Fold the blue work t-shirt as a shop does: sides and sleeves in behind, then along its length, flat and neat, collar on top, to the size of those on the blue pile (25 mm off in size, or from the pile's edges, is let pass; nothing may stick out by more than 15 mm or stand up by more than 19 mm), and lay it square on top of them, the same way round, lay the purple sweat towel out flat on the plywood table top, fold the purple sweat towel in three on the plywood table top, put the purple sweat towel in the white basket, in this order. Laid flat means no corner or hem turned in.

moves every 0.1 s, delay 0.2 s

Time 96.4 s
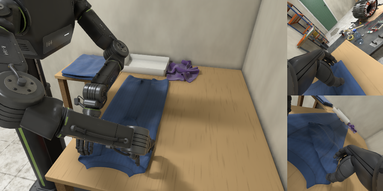C532 R499645374500600502524498597049t512509604i517570606m503570605r489570602l477572592e434563341 L449646386500600500524500597048t512491604i518430605m503430605r490430602l477428592e469591481

R499509500 L500508499
R499507500501500500500 L500507500
hold
hold
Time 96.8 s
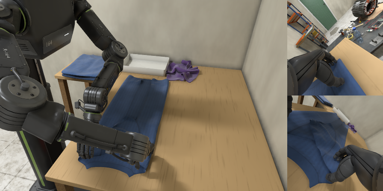C532 R498649374501600504524496597049t512509604i517570606m503570605r489570602l477572592e434566342 L449649386501600501524499597048t512491604i518430605m503430605r490430602l477428592e467591480

R499500501
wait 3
R499500501 L500500501
R499501501 L500501501
R499502501 L499503501
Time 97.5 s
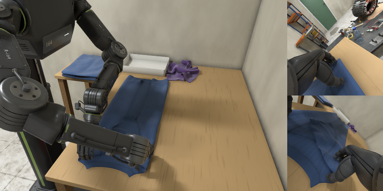C532 R498650374501600504524496597049t512509604i517570606m503570605r489570602l477572592e434567343 L449650385501600501524499597048t512491604i518430605m503430605r490430602l477428592e467592479

R499503502 L499504501
R499503502 L499504501
R499503501 L499503501
R499503501 L499503501
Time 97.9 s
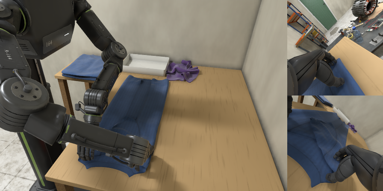C532 R498651374501600504524496597049t512509604i517570606m503570605r489570602l477572592e434567343 L449651385501600501524499597048t512491604i518430605m503430605r490430602l477428592e466592479

R499503501 L500504501
R499503501
Rm501499500
L500502501
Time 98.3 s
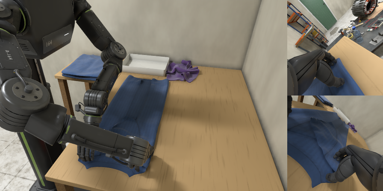C532 R498652374501600504524496597049t512509604i517570606m503570605r489570602l477572592e434568344 L449652385501600501524499597049t512492604i518430605m503430605r490430602l477428592e466592479

Ri500500499
R499502501m500499501
Rt501501500
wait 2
Lm501499500
Rt500503500i500498501m500499500r500496500l500496500 Lt500497500i500501500m500501500r500504500l500503500
Rt501512499i500494500m500497499r500494500l500494500 L500503501501500501500t501488500i500506500m500503500r500506500l500506500
Rt502524496i500488499m500493499r500494500 Lt502476496i500512499m500506499r500506500
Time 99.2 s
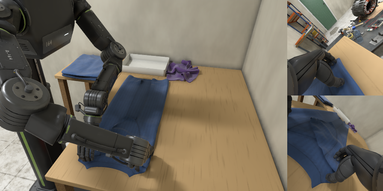C532 R498652374501600504524496597049t513508604i518570605m503570605r489570602l477572592e434568344 L449652385501600501524499597049t513492604i518430605m503430605r490430602l477428592e466592479

Rt503537489i500480496m500489498r500495500l500496500 L500502501t503462489i499520496m500511498
Rt504536486i500478495m500487498r500494500l500495500 Lt504460484i499521494m500513497r500505500l500504500
R499502500t502520492i500484497m500489499r500493500l500493500 L499502501500500500500t503475490i499515496m500511498r500507500l500507500
Rt500503501i499493499r500492500l500491500 Lt501493499i500509499m500508500r500509500l500509500
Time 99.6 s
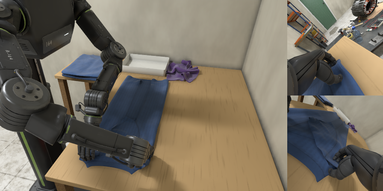C532 R498652374501600504524496597020t514529601i518560604m503564604r489564602l477566592e434568344 L449652385500600502524498597024t513475602i518441604m503436604r490436602l477434592e466592478

Rt499496503i499495499m500495500r500492500l500492500 Lt499503503i500505500m500503501r500508500l500508500
Rt499493504i500497500m500497501r500493500l500493500 L499502501t499506503i501504500r500507500l500506500
Rt499493503r500495500l500495500 L500503501t499506503m500501501r500506500l500506500
Rt499493503i500499501 Lt499506503i501502500
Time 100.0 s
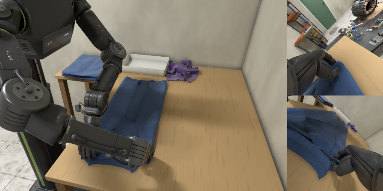C532 R498652374501600505524495597003t515539599i517553604m503555604r489555602l477557592e434568344 L449652385500600502524498597004t515462599i517446604m503446604r489444603l476443592e466592478

R499503500t499494503r500497500l500498500 Lt499506502
Rt499495502i500500501r500499500 Li500500501m500499501l501500500
Rt499493501i500504501m500503501r500503500l500504501 L500503502t499508502i500497501m500496501r500497500l500496500
R499503499t499490501i500508501m500507501r500509500l500509500 Lt499512502i500493501m500493501r500491500l500492500
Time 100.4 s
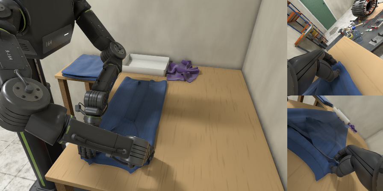C532 R498652374501600505524495597009t514531603i518552604m503554604r489551603l477552592e434568344 L449652385500600502524498597008t514467602i518447604m503447604r489449603l476449592e466592478

Rt499488501i500510501m500508501r500511500l500509500 L500502502t499513502i500492500m500491501r500489499l500492500
Rt500489501i500510501m500508501r500510500l500508500 Lt499513502i500492501m500492501l501492500
Rt500490501i500509501m500507501r500508499l500505500 Lt500512501i500493500m500493500l500494499
R499502501t500491500i500508500r500503499 Lt500511501i501494500
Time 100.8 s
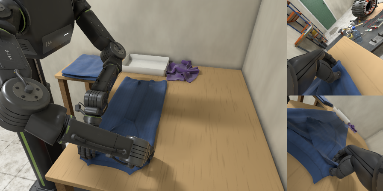C532 R498652374501600505524495597020t513524604i517555605m503557604r489557602l477558592e434568344 L449652385500600502524498597019t513475603i517443605m503443605r489442603l477442592e466592478

Ri500507500m500504501 Lt500510501m500496501
Rt500497501i500504500r500499500 Lt500502501i500499500m500498501r500503500l500502500
Rt501510499i500495500m500499500r500494501l500495500 Lt501489499i500506500m500502500r500505500l500504500
Rt502524494i500487498m500495499r500493501 Lt502475493i499514498m500506499
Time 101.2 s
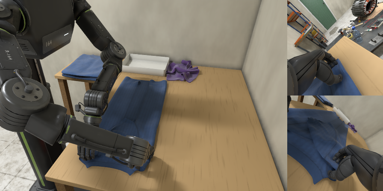C532 R498652374501600504524495597034t512516604i517563605m503562605r489564602l477563592e434568344 L449652385500600502524498597033t513482604i518437605m503437605r489438602l477436591e466592478

Rt504537486i500479495m500490498 Lt504464485i499519495m500509497
Rt504535482i500479493m501490497 Lt504468484i499518494m500510497r500503500l500503500
R499502500t503519490i499486495m500492498r500497500l500497500 Lt502483492i500512496r500504500l500505500
Rt501509496i499490497m500495499r500496500l500496500 Lt501494498i500508498m500503500
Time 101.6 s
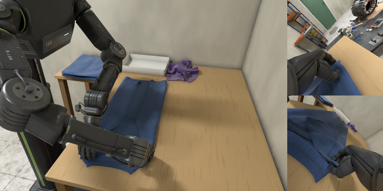C532 R498652374501600504524495597007t514536600i518554604m503558604r489557603l477559592e434568344 L449652385500600503524498597007t514464600i517447604m504442604r489442602l477440591e466592478

Rt500502501i499493499m500497501r500496500l500495500 L500502501t500499501i500506499m500502501r500504500l500504500
Rt500497503i500495500m500498501r500496500 L500503501t500503502i500504500m500501501l500503500
R499503500t500495503i500497500r500496500l500497500 Lt499505503i501502500r500503500
Rt499495502l500497500 Lt499506503m500500501l501502500
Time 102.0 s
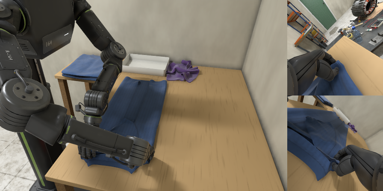C532 R498652374501600505524495597001t514540599i517553604m503555604r489554603l477555592e434568344 L449652385500600502524498597003t514461599i517447604m503445604r489446602l476445591e466592478

Rt499495502r500497499 Lt499506503i500500501r500502500
Ri500499500 Lm500499501
R499503499t499494502i500501501m500501501r500501500l500502500 L500503502t499507502i500499501r500499500l500498500
Rt499492502i500503501m500502501r500505500l500505500 L500503502t499509502i500498501r500496500l500496500
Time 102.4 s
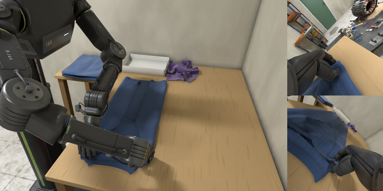C532 R498652374501600505524495597006t513534602i517552604m503553604r489550602l476551592e434568344 L449652385500600502524498597007t513466602i517447605m503446604r489449602l477448591e466592478

Rt500491502i500504501r500507500l500507500 Lt499510502i501497500m500498500r500495500l500495500
R499503500t500492501m500502501r500505500 L500503501t500510501
R499503500t500493501i500504501m500502501 Lt500510501i501496500
Rt500496501i500502501m500500501r500499500l500499500 L500502502t500503501i500499500r500503500l500503500
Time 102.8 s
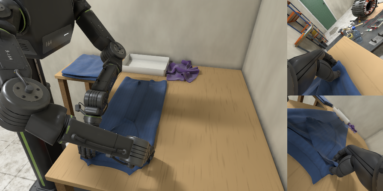C532 R498652374501600505524495597014t513527604i517553605m503555605r489554602l476556592e434568344 L449652385500600502524498597013t513471603i517447605m503445605r489445602l477444591e466592478

R499502500t500497501 L500502502t501493499i500504499m500501500r500505500l500505500
Rt500502500i500501500r500496500l500495500 Lt502482495i499510498m500504499
R499503500t501508498i500497499m500499500r500494500l501494500 Lt503472488i499515495m500508498
Rt501515495i500493498m500497499 L500503501t504469483i499517493m500509497
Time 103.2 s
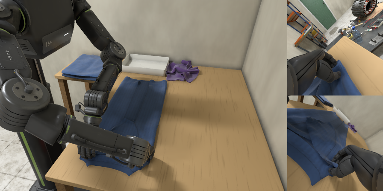C532 R498652374501600505524495597016t513525605i517553605m503554605r489554602l476556592e434568344 L449652385500600502524498597013t513472603i518447604m503445605r489448602l477446591e466592478

Rt502522491i500489496m500494498 Lt504475486r500502500l500502500
R499502500t504527486i499484494m500492497 Lt505473483i500518492m501507497
Rt505529482i499481492m501491497l500499500 Lt505474484i500518493m501507497r500503500l500502500
Rt505529481i499481491m501491496r500499500 Lt505471481i499520491m501509497l500502500
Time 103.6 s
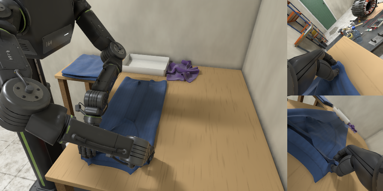C532 R498652374501600505524495597003t513535601i518550604m503552604r489549602l477551592e434568344 L449652385500600502524498597002t513464601i517449604m503449604r489450602l477448591e466592478

R499503500t505529481i500480491m501490496r500498500l500498500 Lt505470480i497520491
Rt505529480i500479490l500498500 Lt505470480i499521490r500502500
Rr500498500 Li498522491m500509496l500501500
R499502500t505530480m500490496r500498500l500498500 Lt505470480m500510496r500502500l500501500
Li499522490r500502500
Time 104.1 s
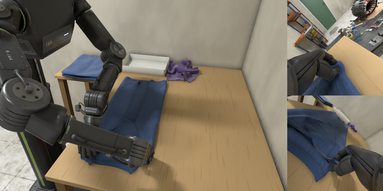C532 R498652374501600505524495597001t513537601i517550604m504551604r489548602l477549592e434568344 L449652385500600502524498597001t514463601i519449604m504449604r489451602l477451591e466592478

Ri498478490m500489496 Lt505469479i500523489r500502500l500502500
Rr500498500 Lm500510495r500503499
Rt505530480
Ri498477489m501489495r500498500l500499500
Rt505531479r500498499
Rm501489495
